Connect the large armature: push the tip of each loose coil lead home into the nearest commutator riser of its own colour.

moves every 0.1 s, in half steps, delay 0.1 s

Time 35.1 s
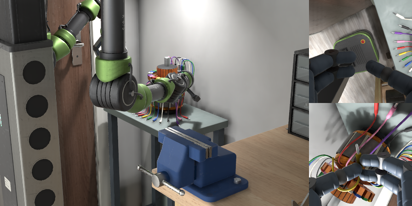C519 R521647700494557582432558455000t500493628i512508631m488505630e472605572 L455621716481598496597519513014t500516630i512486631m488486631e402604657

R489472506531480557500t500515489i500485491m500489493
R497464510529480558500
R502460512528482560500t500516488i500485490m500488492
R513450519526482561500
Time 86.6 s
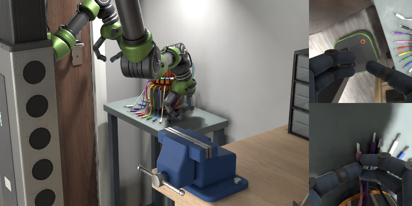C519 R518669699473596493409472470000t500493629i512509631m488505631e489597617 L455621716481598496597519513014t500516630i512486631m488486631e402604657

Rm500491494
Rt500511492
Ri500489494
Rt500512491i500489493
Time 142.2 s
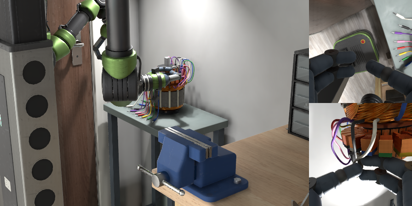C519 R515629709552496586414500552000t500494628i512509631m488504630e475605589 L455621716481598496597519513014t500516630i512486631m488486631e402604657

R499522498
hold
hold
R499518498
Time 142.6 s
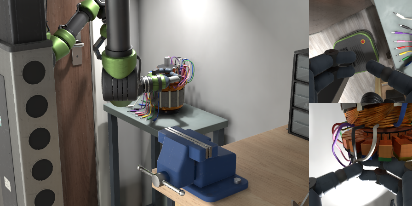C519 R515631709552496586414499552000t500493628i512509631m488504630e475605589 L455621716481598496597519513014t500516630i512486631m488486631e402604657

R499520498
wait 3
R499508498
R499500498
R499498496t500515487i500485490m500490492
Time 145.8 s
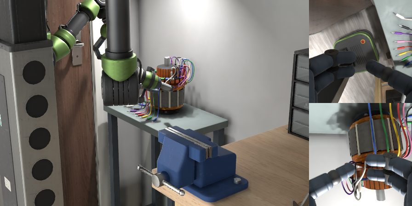C519 R505644698542555572415497552014t500484629i512515631m488515630e476605582 L455621716481598496597519513014t500516630i512486631m488486631e402604657

R490546497444488541500
R490544497447486542500
R490544497450484543500
R490542497450482545500
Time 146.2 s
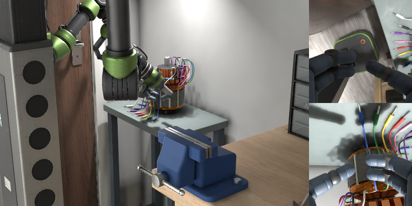C519 R503653698520583551413492548014t500484629i512515631m488515630e476605591 L455621716481598496597519513014t500516630i512486631m488486631e402604657

R493542498453480546500
R495540498455478548500
R494538496459480546500
R496526495472486533500
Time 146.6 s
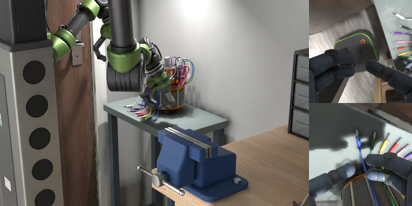C519 R501660697495596529411482542014t500484629i512515631m488515630e479602604 L455621716481598496597519513014t500516630i512486631m488486631e402604657

R497512497
hold
hold
hold
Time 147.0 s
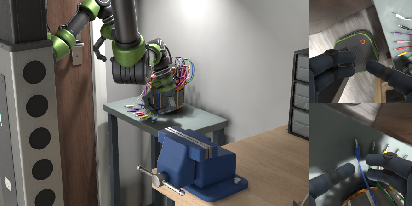C519 R500665697475596513412472539014t500484629i512515631m488515630e482599612 L455621717481598496597519513014t500516630i512486631m488486631e402604657

R496516501499498498500t500502500i500497500m500497500
R496532506501496496500t500505497i500496498m500497498
R496540506t500502500i500498500m500498500
R497534503501498496500t500506497i500496498m500496498
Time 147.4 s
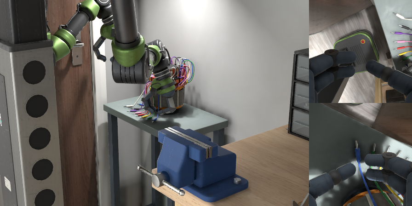C519 R499667697476596512412473538010t500486629i512513630m488513630e482599613 L455621716481598496597519513014t500516630i512486631m488486631e402604657

R499524498499500498500t500499501i500500501m500501501
R499514498m500500501
R499508498t500497502
R499502498
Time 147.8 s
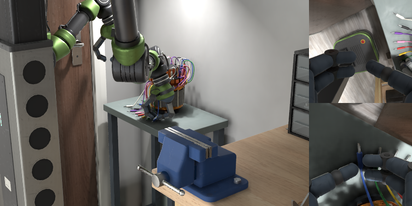C519 R499672698477597512411474538007t500488628i512512630m488512630e482599614 L455621716481598496597519513014t500516630i512486631m488486631e402604657

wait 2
R497500499
Rt500498502
R495498498
R497500497t500503501i500496500m500496500
Rt500504501i500495500m500495500
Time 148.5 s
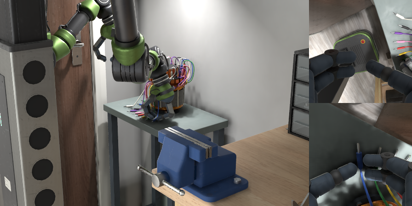C519 R499672698477597512411474538008t500487629i512512631m488512631e482598614 L455621716481598496597519513014t500516630i512486631m488486631e402604657

Rt500505500i500495500m500495500
Rt500505500i500495500m500495500
Rt500501499i500499499m500500499
Rt500502498i500497498m500499499
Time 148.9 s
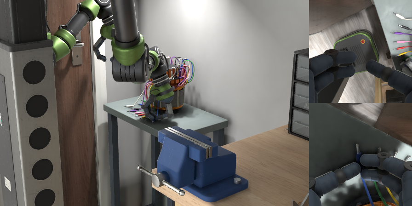C519 R499672698477597512411474538000t500492630i512508632m488507631e482599614 L455621716481598496597519513014t500516630i512486631m488486631e402604657

R499500498i500497497m500498498
Rt500503499i500496498
Rt500503499
Rm500498499
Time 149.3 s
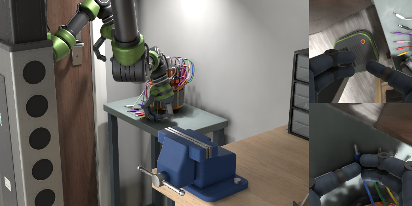C519 R499673698477597512411474538000t500492629i512508631m488507630e482599614 L455621716481598496597519513014t500516630i512486631m488486631e402604657

hold
hold
R499498498m500497499
R499496498t500504498
R499492498i500495497m500496498
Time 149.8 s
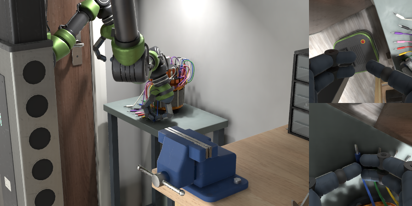C519 R499673698477597512411474538000t500493629i512508631m488507630e482599614 L455621716481598496597519513014t500516630i512486631m488486631e402604657

R499484498t500505497i500494497
R499476498m500496498
R499478498t500506496i500493496m500495497
hold
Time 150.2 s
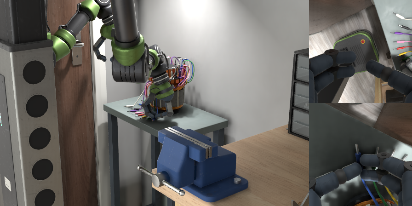C519 R499670698477597512411474538000t500493629i512508631m488506630e482599614 L455621716481598496597519513014t500516630i512486631m488486631e402604657

Rt500507496i500492496m500495497
hold
Rt500508495i500491495m500494496
hold
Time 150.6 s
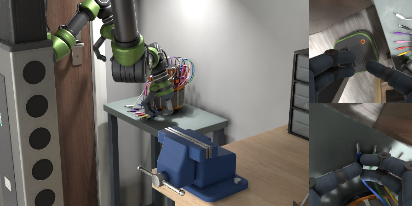C519 R499669698477597512411474538000t500493628i512509632m488506630e482599613 L455621716481598496597519513014t500516630i512486631m488486631e402604657

hold
Rt500509494i500490494m500493496
hold
Rt500510493i500489493m500492495
Rt500511493i500488493
Ri500488492
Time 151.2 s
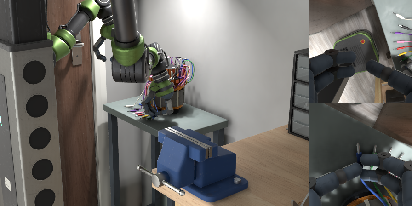C519 R499669698477597512411474538000t500493628i512509632m488505630e482599613 L455621716481598496597519513014t500516630i512486631m488486631e402604657

R497478491514500491500t500512492m500491494
R491448480531498479500
R480418473546496469500t500512491i500486491
R470400475554496466500
R460392489556496467500t500513490m500490493
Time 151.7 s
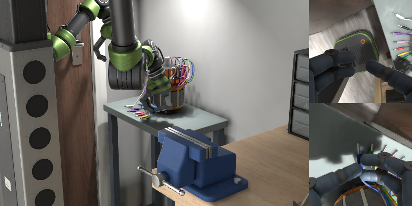C519 R498662696486596525408478534000t500493628i512509632m488505630e479603602 L455621717481598496597519513014t500516630i512486631m488486631e402604657

R453394506556496467500
R454408525557502469500t500514490i500485490m500489493
R458428536557512469500
R468446541556522474500
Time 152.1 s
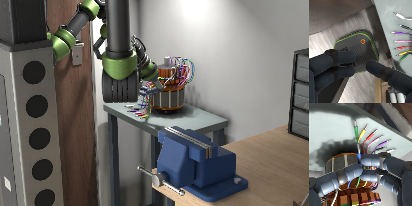C519 R491644697504584555404488526000t500494628i512509632m488505630e476605585 L455621716481598496597519513014t500516630i512486631m488486631e402604657

R480458539553528477500t500515489i500484489m500488492
R491466533552532479500
R502470529552534479500t500516488i500483488m500488491
R511472524552536479500
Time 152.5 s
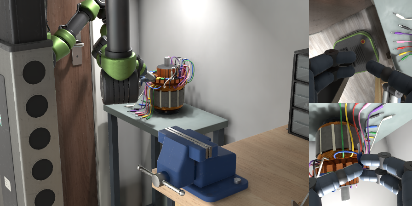C519 R487636704526560575408492538000t500494628i512509632m488505630e475605584 L455621716481598496597519513014t500516630i512486631m488486631e402604657

R517474519550538480500
R526474514550538478500
R533474509547538477500
R544476504544538474500
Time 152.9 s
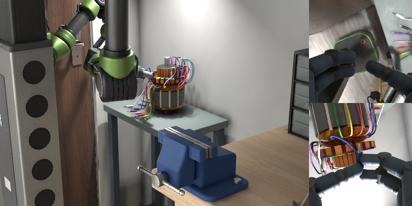C519 R491631708549532581417489555000t500495627i512509633m488503629e473605590 L455621716481598496597519513014t500516630i512486631m488486631e402604657

R554476498541540473500t500510493i500486491m500490495
R560482496531534474500t500510493i500488493
R560486496517524477500
R559494498497512484500t500511492i500488492m500490494
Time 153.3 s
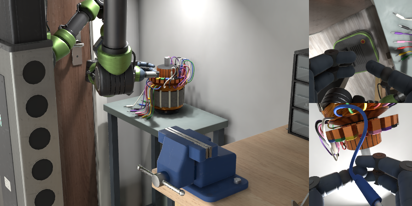C519 R500626709569503572429487569000t500500624i512502629m488501627e470603599 L455621716481598496597519513014t500516630i512486631m488486631e402604657

R558502501480500490500m500490494
R545504501476496493500t500506497i500493495m500494497
Rt500506498i500493496m500495498
Rt500505498i500494496
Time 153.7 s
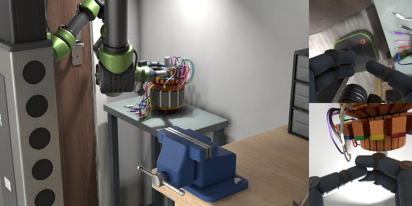C519 R510626709572502569431497572000t500500624i512502629m488501628e472603601 L455621717481598496597519513014t500516630i512486631m488486631e402604657

Rt500502500i500497498m500498499
Rt500498502i500500499m500501501
Rt500497502i500501500m500502501
Rt500496502
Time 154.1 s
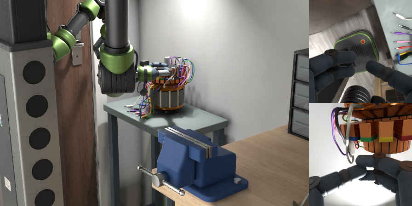C519 R511626709572503570430499572000t500499626i512503631m488502629e472603600 L455621716481598496597519513014t500516630i512486631m488486631e402604657

Rt500496502i500501500m500502501
hold
R499498498i500500499
Ri500499499m500501500
Rt500499501
hold
R481506483503496501500t500499500i500500499m500501500
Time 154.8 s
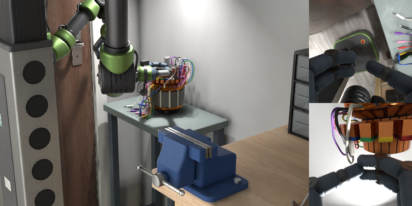C519 R511626709572503570430499572000t500495628i512504631m488504630e472603600 L455621716481598496597519513014t500516630i512486631m488486631e402604657

R451518458506490504500t500493501i500505500m500506501
R424536436508484506500t500488502i500511500m500511501
R411550428510478503500t500487501i500512500m500512500
R415568433512472498500t500492501
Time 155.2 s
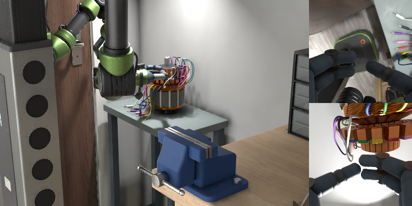C519 R504629704568503573427496568002t500490629i512509631m488509631e472604594 L455621717481598496597519513014t500516630i512486631m488486631e402604657

R423586445513468495500
R435602461515464495500m500501500
R447614481516462497500
R459620498513462500500
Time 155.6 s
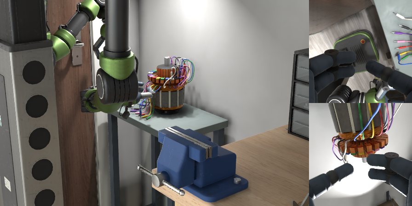C519 R490643694554496584416493554018t500482629i512517631m488517631e473605586 L455621716481598496597519513014t500516630i512486631m488486631e402604657

R467618509510464505500
R477596512505470507500
R487558507
R496524501
